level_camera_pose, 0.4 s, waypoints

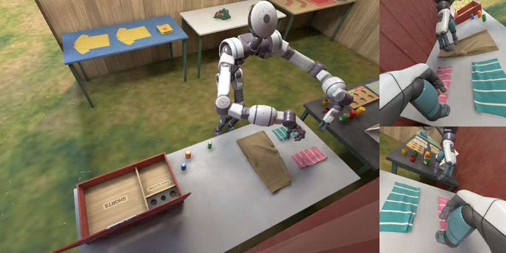R 773 1211 854, 0 100 -1, 100 0 -6, 34, tips 22 31 153, 30 85 155, 6 86 154. L 1029 1210 954, 1 100 0, 59 0 81, 34, tips 21 -30 153, 30 -85 154, 6 -85 154. Base. Camera 1369, 0 78 62, 100 0 0
R693803464500600499600500494034t500500500i500500500m500500500 L757802488501600500559500581034t500500500i500500500m500500500 B500500500

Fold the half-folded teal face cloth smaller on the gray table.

R687802477499600499599501517036t500499500i500501500 L753802502500600500574500567035m500499500
